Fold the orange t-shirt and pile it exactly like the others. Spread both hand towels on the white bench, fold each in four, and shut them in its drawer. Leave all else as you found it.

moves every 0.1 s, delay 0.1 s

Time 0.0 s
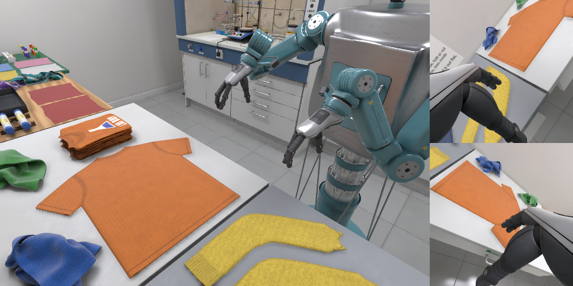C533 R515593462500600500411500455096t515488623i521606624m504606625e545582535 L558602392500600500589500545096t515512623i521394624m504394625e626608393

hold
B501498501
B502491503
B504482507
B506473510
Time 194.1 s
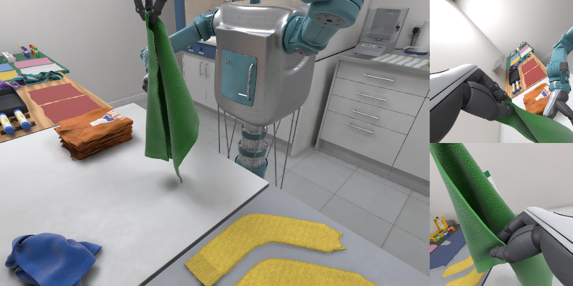C533 R467570420572537442437500422000t515537625i522550625m503549626e430567537 L460516411469593522576538448000t516464625i522450626m504452625e557508391

Rm501495498
hold
hold
hold
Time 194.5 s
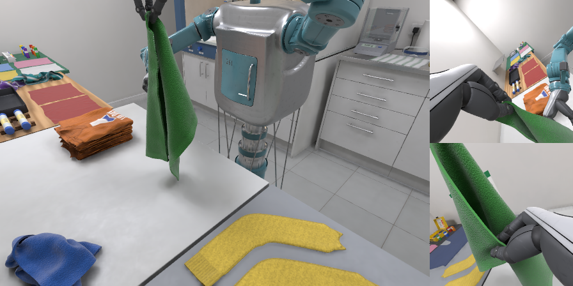C533 R467570420572537442437500422000t514536625i521550625m504549626e430567537 L460516411469593522576538448000t516464625i522450626m504452625e557508391

hold
hold
hold
hold
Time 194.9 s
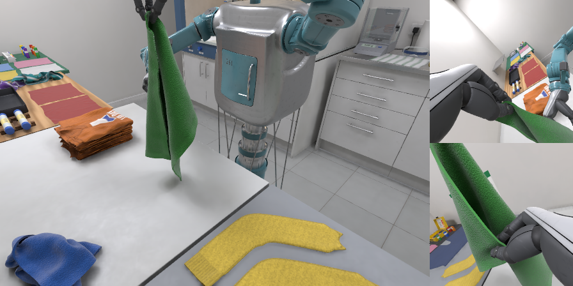C533 R467570420572537442437500422000t514536625i521550625m504549626e430567537 L460516411469593522576538448000t516464625i522450626m504452625e557508391

hold
R499500501
R495496503502500503500 L500501498500496500500
R490492505503500507500 L501501495500491500500
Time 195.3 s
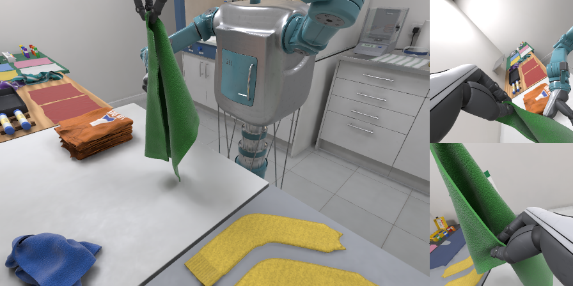C533 R466570421572538442437500422000t514536625i521550625m504549626e430567537 L460516410469593521577538448000t516464625i522450626m504452625e557508391

R488489505504500509500 L502501493500489501500
R488489505504500510500 L502501493500489501500
R487489505504501510500 L501502492500488501500
R485488506504501511500 L501503492500488501500
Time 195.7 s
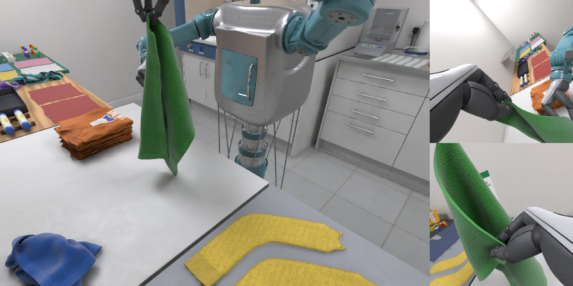C533 R461566423566550444437496422000t514536625i521550625m504549626e427560538 L460517407465592516583539461000t516464625i522450625m504452625e562507390

R485486505505500511500 L502502492500487501500
R485485504505500512500 L502502491501486501500
R483484503505501513500e495473500 L501503490501485502500
R482484503505502514500 L501504489500485502500
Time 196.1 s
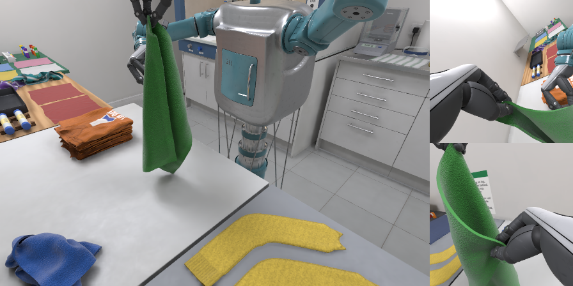C533 R454561425556564448438491422000t514536625i521550625m504549626e425551538 L461518403461591510589540478000t516464625i522450625m504452625e568505391

R481482503505503515500 L501504487500485501500
R481481502505503516500 L501505486500484501500
R480480500505503517500 L500506485499484501500
R479479499505504517500 L500506485499483502500
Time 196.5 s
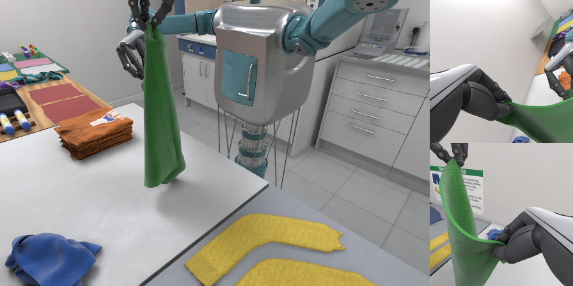C533 R445554426538578451438483424000t514536625i521550625m504549626e423540538 L461520397458591500591542499000t515464625i522450625m504452625e573501393

R479479498505504517500 L500506485500483502500
R480479498505503517500 L499505486500483502500
R483480496504503516500 L499505487500484501500
R484480495504504516500 L498505488500485501500
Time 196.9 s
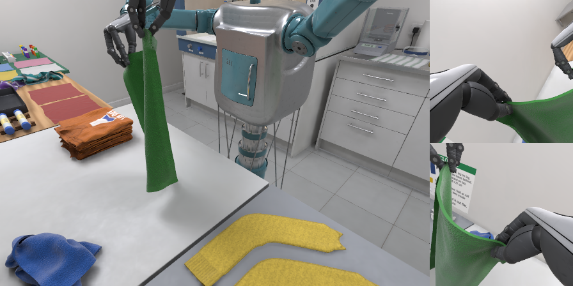C533 R436545426515588456440473425000t514536625i521550625m504549626e424531534 L460522391457589490587545520000t515464625i522450625m504451625e575495396

R486482495504505516500 L498505489500487502500
R488482495503506515500e508478488 L498504490499489502500
R489484494503506514500 L498504491499491501500
R490484494503505513500 L498504492499491501500
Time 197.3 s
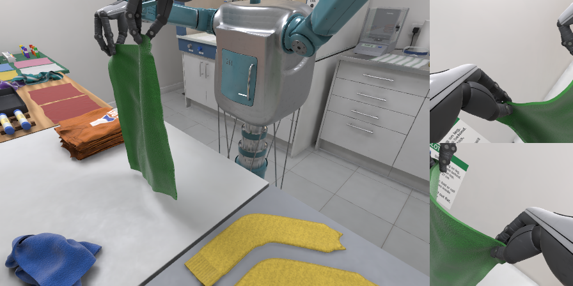C533 R429538424492591460441464428000t514536625i521550625m504549626e427522530 L460524386457588481581547535000t515464625i522450625m504451625e573492398

R490486495503505512500 L498504492499492501500
R492487495502505512500 L497503493499492501500
R492488494502505512500 L497503494500493501500
R493488494502504511500 L497503495500493502500
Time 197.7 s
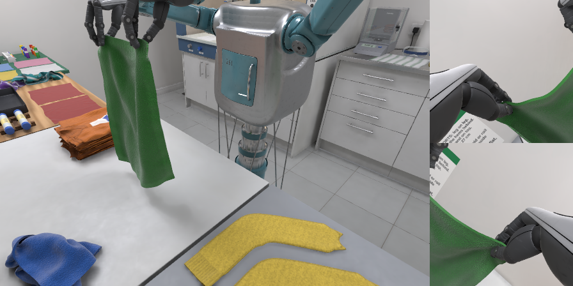C533 R424532422473590465443456430000t514536625i521550625m504549626e430516525 L459526383459588475576548544000t515464625i522451625m504451626e571491399

R494489494502504510500 L498503495499493502500
R495490495502504509500 L498502496499494501500
R497494497501503506500 Le496502498
L499500499
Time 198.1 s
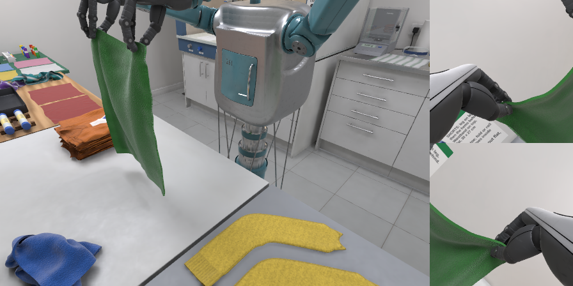C533 R421527420459586470445451432000t514536625i521550625m504549626e434512521 L458527381459587471571550550000t514464625i522451625m504451626e568491399

L500501499500499500500
R500501500 L500500500
hold
hold
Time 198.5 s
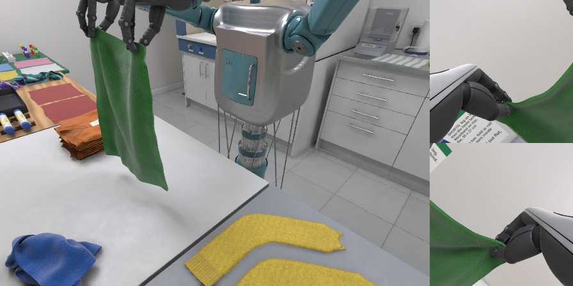C533 R421527419458586470446450433000t514536625i521550625m504549626e434512520 L457527380459587471570550550000t514464625i522451625m504451626e567491399

hold
hold
hold
hold
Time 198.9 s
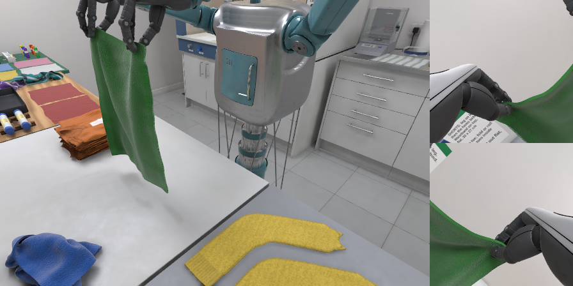C533 R421527419458586470446450433000t514536625i521550625m504549626e434512520 L458527380459587471570550550000t514464625i522451625m504451626e567491399

hold
hold
hold
hold
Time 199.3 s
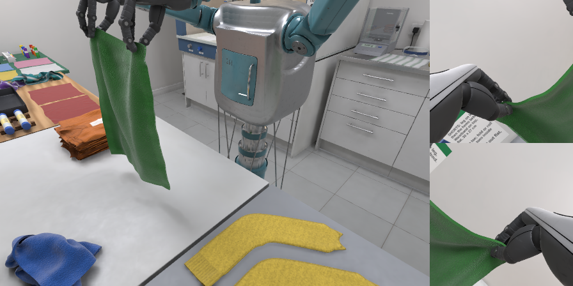C533 R421527420458586470446450433000t514536625i521550625m504549626e434512520 L458527381459587471570550550000t514464625i522451625m504451626e567491399

hold
hold
B497502503
B487507512
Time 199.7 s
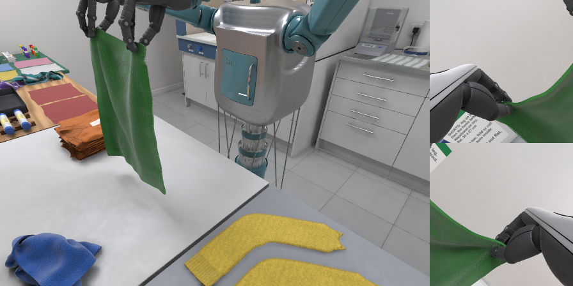C533 R421527419458586470446450433000t514536625i521550625m504549626e434512520 L458527380459587471570550550000t514464625i522451625m504451626e567491399

B473513523
B464518531
B465518531
B474513523
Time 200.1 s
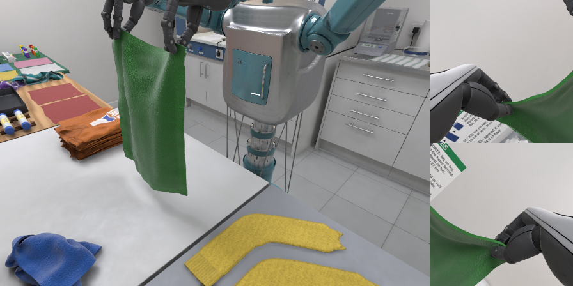C533 R442527413460586467451450429000t514536625i521550625m504549626e445512515 L482527377462586468566550555000t514464625i522451625m504451626e585491402

B489505510
hold
hold
hold
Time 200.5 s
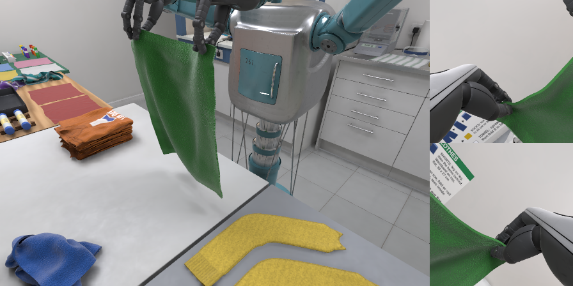C533 R449527411461586466453450427000t514536625i521550625m504549626e453512513 L490527376463587467565550557000t514464625i522451625m504451626e598491406

hold
hold
hold
hold
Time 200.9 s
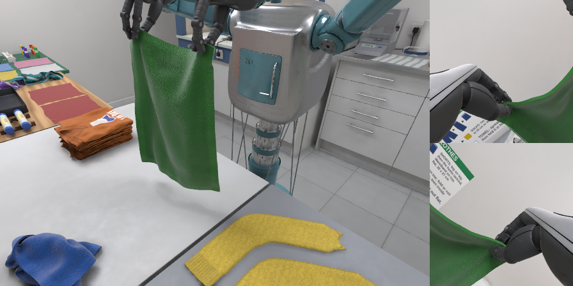C533 R450527411461586466453450427000t514536625i521550625m504549626e453512513 L490527376463587467565550557000t514464625i522451625m504451626e597491406

hold
hold
hold
hold
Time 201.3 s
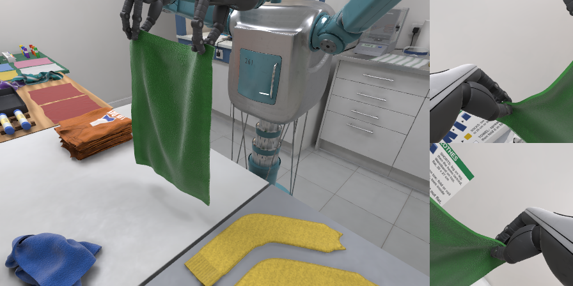C533 R450527411461586466453450427000t514536625i521550625m504549626e453512513 L490527376463587467565550557000t514464625i522451625m504451626e597491406

hold
hold
hold
hold
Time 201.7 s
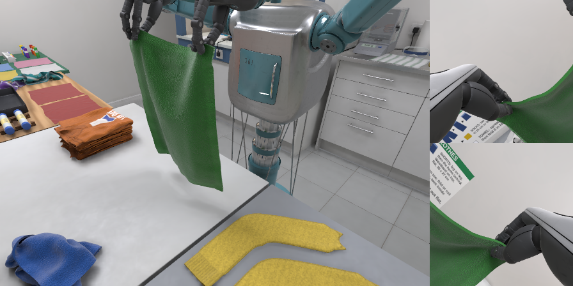C533 R450527411461586466453450427000t514536625i521550625m504549626e453512513 L490527376463587467565550557000t514464625i522451625m504451626e597491406

hold
hold
hold
hold
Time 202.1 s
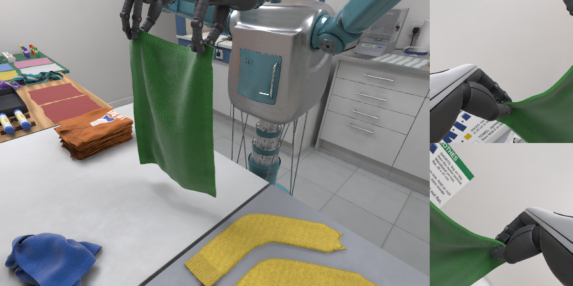C533 R450527411461586466453450427000t514536625i521550625m504549626e453512513 L490527376463587467565550557000t514464625i522451625m504451626e597491406

hold
hold
hold
hold
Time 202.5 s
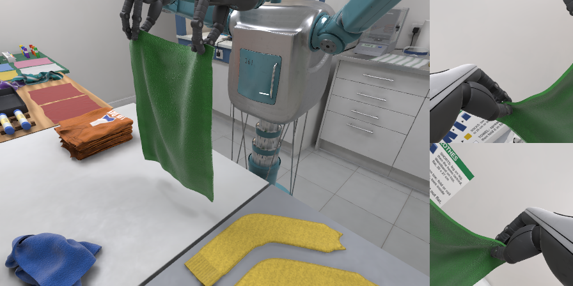C533 R450527411461586466453450427000t514536625i521550625m504549626e453512513 L490527376463587467565550557000t514464625i522451625m504451626e597491406

hold
hold
hold
hold
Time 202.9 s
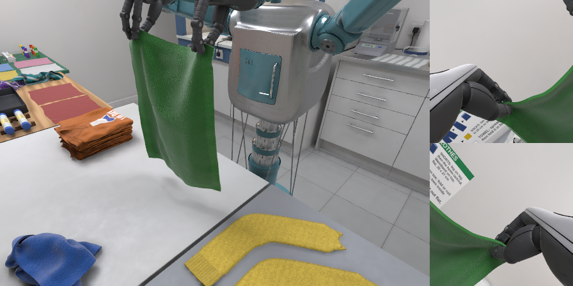C533 R450527411461586466453450427000t514536625i521550625m504549626e453512513 L490527376463587467565550557000t514464625i522451625m504451626e597491406

hold
hold
hold
hold
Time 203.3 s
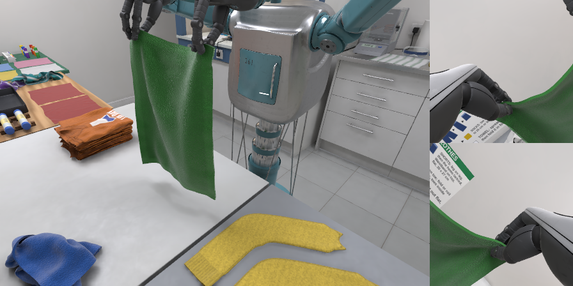C533 R450527411461586466453450427000t514536625i521550625m504549626e453512513 L490527376463587467565550557000t514464625i522451625m504451626e597491406

hold
hold
hold
hold
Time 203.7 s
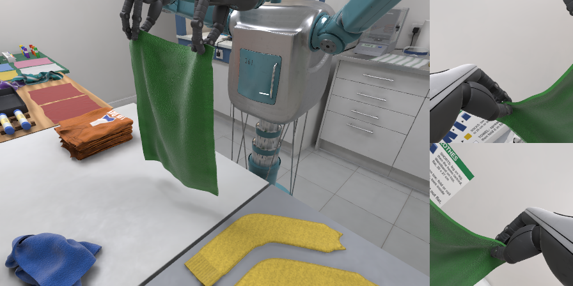C533 R450527411461586466453450427000t514536625i521550625m504549626e453512513 L490527376463587467565550557000t514464625i522451625m504451626e597491406

hold
hold
hold
hold
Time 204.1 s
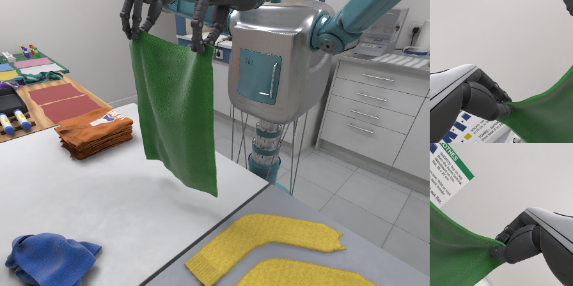C533 R450527411461586466453450427000t514536625i521550625m504549626e453512513 L490527376463587467565550557000t514464625i522451625m504451626e597491406

hold
hold
hold
hold
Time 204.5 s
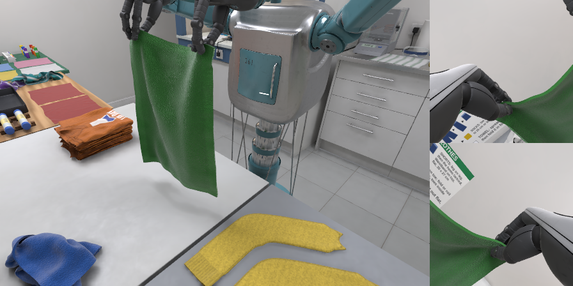C533 R450527411461586466453450427000t514536625i521550625m504549626e453512513 L490527376463587467565550557000t514464625i522451625m504451626e597491406

hold
hold
hold
hold
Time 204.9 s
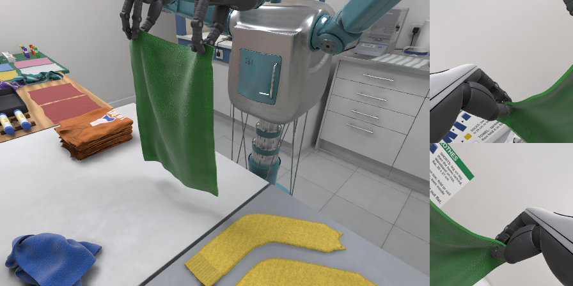C533 R450527411461586466453450427000t514536625i521550625m504549626e453512513 L490527376463587467565550557000t514464625i522451625m504451626e597491406

hold
hold
hold
hold
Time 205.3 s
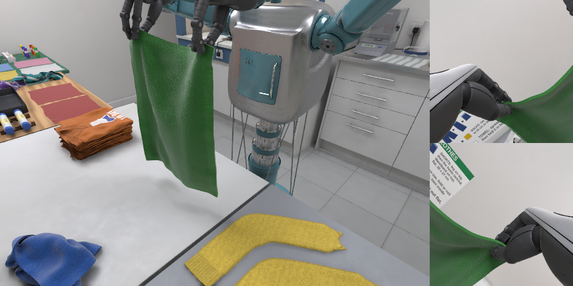C533 R450527411461586466453450427000t514536625i521550625m504549626e453512513 L490527376463587467565550557000t514464625i522451625m504451626e597491406

hold
hold
hold
hold
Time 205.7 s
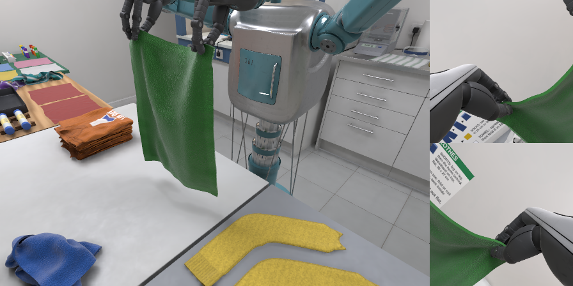C533 R450527411461586466453450427000t514536625i521550625m504549626e453512513 L490527376463587467565550557000t514464625i522451625m504451626e597491406

hold
hold
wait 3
R501500500 L501500500
R505500502 L505500502499503502500
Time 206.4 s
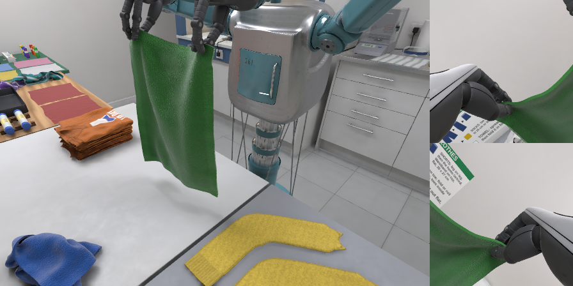C533 R450527411461586466453450427000t514536625i521550625m504549626e453512513 L490527376463587467565550557000t514464625i522451625m504451626e597491406

R509500504499501500500 L511500505499506503500
R512500506498501500500 L515501507499507504500
R513500506498501500500 L516501507499508505500
R513500507498502500500 L516502508499509506500
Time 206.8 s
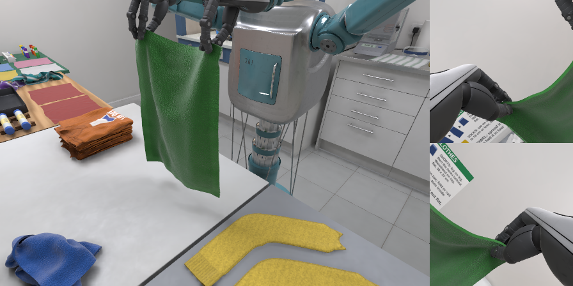C533 R454527413461585465452449429000t514536625i521550625m504549626e452512513 L495527378456584469567554551000t514464625i522451625m504451626e604494404

R515500507498502500500 L517502508498510506500
R518500507498501500500 L519502508498510506500
R518500508498501500500 L521501509498511506500
R519501509498502500500 L523502510498512507500
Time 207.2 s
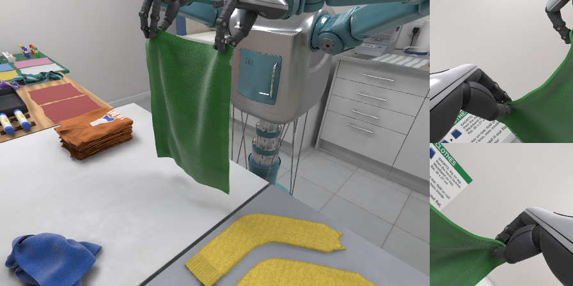C533 R460527416460584463451446431000t514536625i521550625m504549626e453511513 L502527382445579474568561540000t514464625i522450625m504451626e616503402

R520501509497502500500e505494497 L524502511498513508500
R521501509497502500500 L524503510498514508500
R521501510498502500500 L524502510498514508500
R520500509498502499500 L523502510498513507500
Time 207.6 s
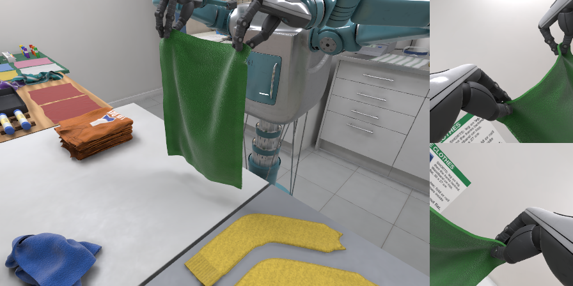C533 R468528420459582461449444435000t514536625i521550625m504549626e454510512 L511528387432571483567570525000t515464625i522450625m504451626e631516403

R519500509498502500500 L521502510498511507500
R518500508498502500500 L519501509498511507500
R517501508498502500500 L518502508498511506500
R516501507498502500500 L518502508497510506500
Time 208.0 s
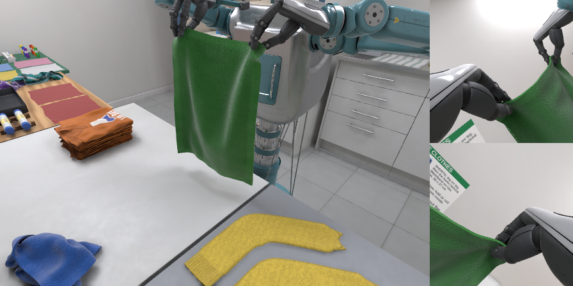C533 R476527423458581459447442439000t514536625i521550625m504549626e456509509 L520528391423563493562577512000t515464625i522450625m504451626e640531407

R516500507498502500500 L518502509497510506500e503545507
R515500507498501500500 L517501509498510506500e499541507
R513500507498501500500 L516501508498510505500
R512501506498501499500e507493497 L514501507498509504500
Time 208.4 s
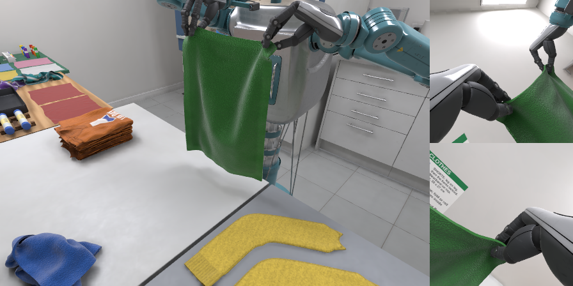C533 R483528426457580457446439442000t514536625i521550625m504549626e459508507 L527529395417556503556583502000t515464625i522450626m504451626e642550409

R512500505e507491498 L513501506498508504500
R509500504499501500500e506493498 L510501504499506503500
L505501502
R501500500
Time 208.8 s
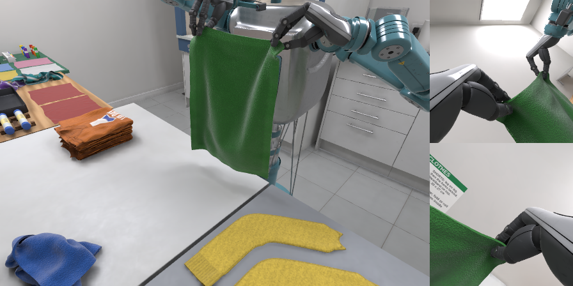C533 R487528428457579456445438444000t514536625i521550625m504549626e462505506 L532529397415552510551586494000t515464625i522450626m504451625e640562412

R500500500 L499500500500500500500
L500500500
hold
hold
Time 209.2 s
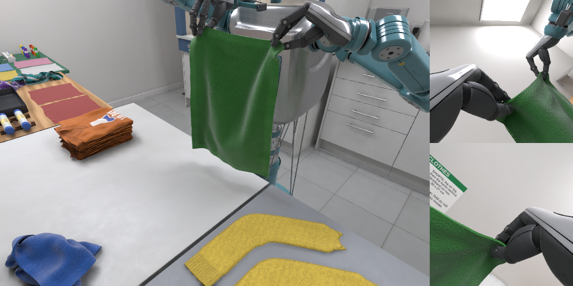C533 R487528428457579456445438444000t514536625i521550625m504549626e462505506 L532529397415552510551586494000t515464625i522450626m504451625e640563412

hold
hold
hold
hold
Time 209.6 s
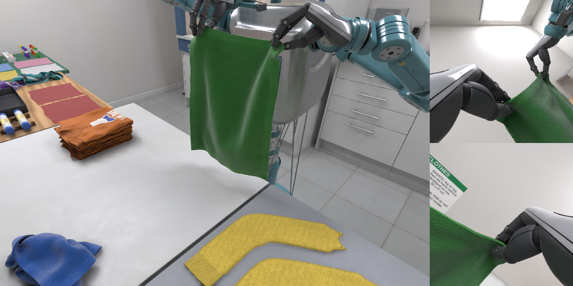C533 R487528428457579456445439444000t514536625i521550625m504549626e462505506 L532529397415552510551586494000t515464625i522450626m504451625e640563412

hold
R492500498 L491499497500498500500
R484500495 L482499494500496499500
R479500494 L477499492500495498500
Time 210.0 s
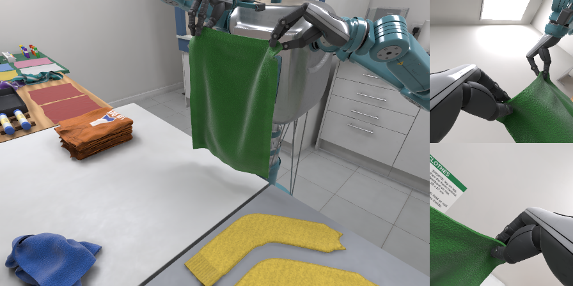C533 R486528428457579456445438444000t514536625i521550625m504549626e461505506 L530529397415552509551586495000t515464625i522450626m504451625e640562411

R479500494499499501500 L478499492501495498500
R481500494 L480499493501496498500
R482500495 L482500494500496499500
R482500495500499500500e493500509 L482500492500495499500
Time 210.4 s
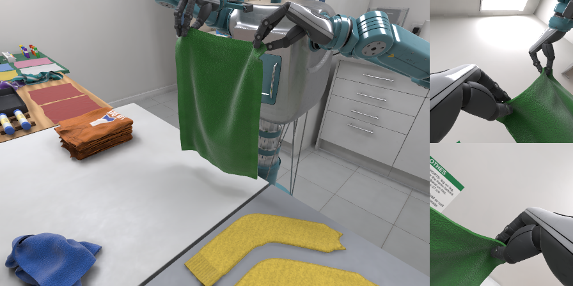C533 R477528425456578455446438444000t514536625i521550625m504549626e457508509 L520529393416555504555584499000t515464625i522450626m504451625e639549406

R481500495 L481500492501495498500
R480499495499499500500 L479499492501495498500
R478500494 L476500492500495498500
R475500492499499501500 L473500491500495498500
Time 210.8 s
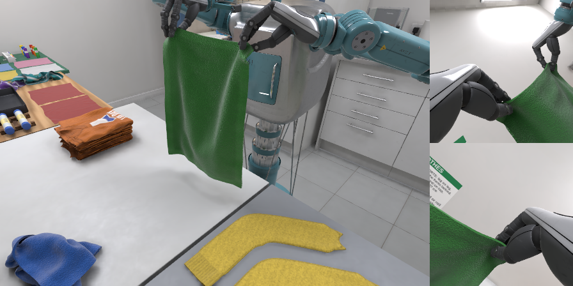C533 R469528423457578454446437443000t514536625i521550625m504549626e454508513 L512529390417556498556583504000t515464625i522450626m504451626e633544402

R473501492 L472499490501494498500
R473500492 L471499490501493497500
R472500492499499500500 L470499489500493497500
R471500492e493504509 L469499488500493497500
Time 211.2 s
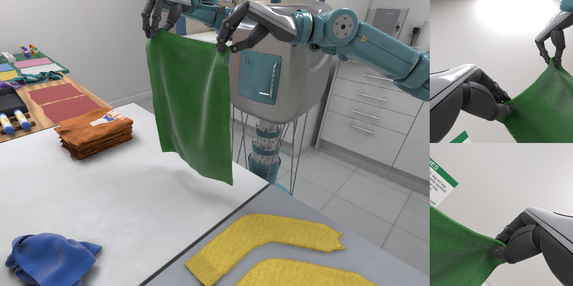C533 R457528419457577454447437443000t514536625i521550625m504549626e450511516 L500529385420560492559580509000t515464625i522450626m504451626e620549396

R470500492499499501500e494504508 L468499488501492498500
R471499491499499501500e495503507 L468499489501492498500
R470501491 L468500489500493497500
R470500491499499500500 L468499488500493497500
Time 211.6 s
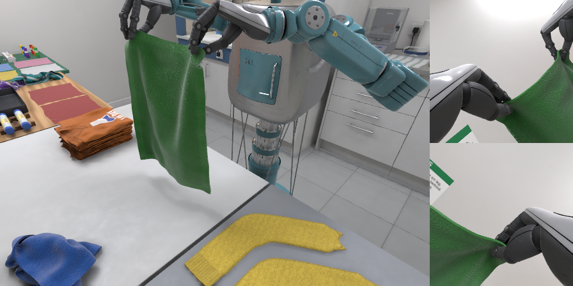C533 R445528416457577452448436443000t514536625i521550625m504549626e448513519 L486528380424563485561578516000t515464625i522450626m504451626e603553393

R470501492499498501500 L468499488500493497500
R470500492 L468499489500493497500
R470499492 L468499489501492498500
R471499491499499500500 L469499489501492498500
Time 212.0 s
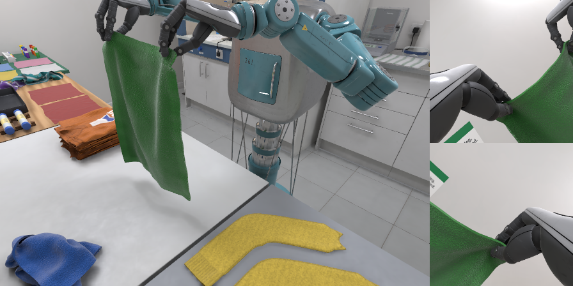C533 R432528412457576451450435443000t514536625i521550625m504549626e446516521 L473528375429566478562575523000t515464625i522450625m504451626e587552393

R472500491 L469499489500493498500
R473500492499499501500e500502497 L470499489500494498500
R474500493e501500497 L471499489500494498500
R474500493499499501500 L473499490501494497500
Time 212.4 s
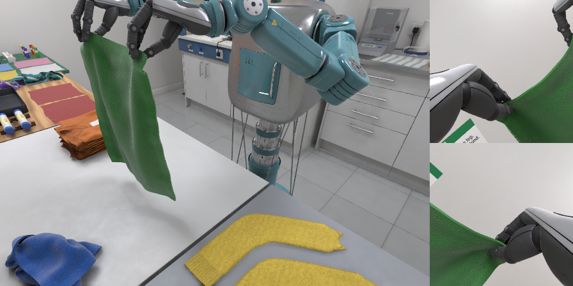C533 R420528409458576450451434442000t514536625i521550625m504549626e446518519 L460528370433569472562572530000t515464625i522450625m504451626e571550396

R475500493 L474499491501494498500
R476500493500499500500 L474499491500494498500
R478500493 L475500491500494498500
R478500494499499501500 L476499491500494498500
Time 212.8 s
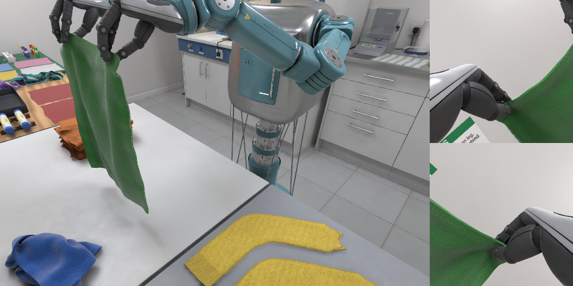C533 R410528406458575449452434442000t514536625i521550625m504549626e447519517 L449528366439572467562570536000t514464625i522450625m504451626e559545400

R479500494 L477499492500495498500
R479500494 L477499493500495498500e477478516
R480500494499499500500 L478500492500495499500
R481500494 L481499492500495499500
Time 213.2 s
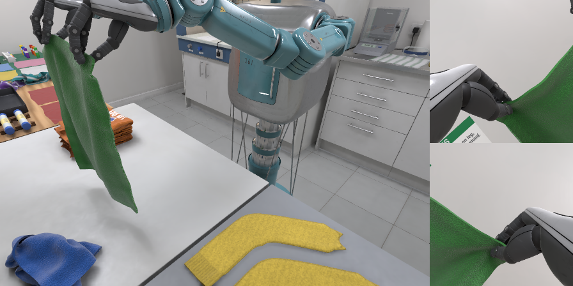C533 R401528403458575448453433442000t514536625i521550625m504549626e450521512 L439528363443574463561568541000t514464625i522451625m504451626e548538407

R488500496 L488500496
hold
L500500499
hold
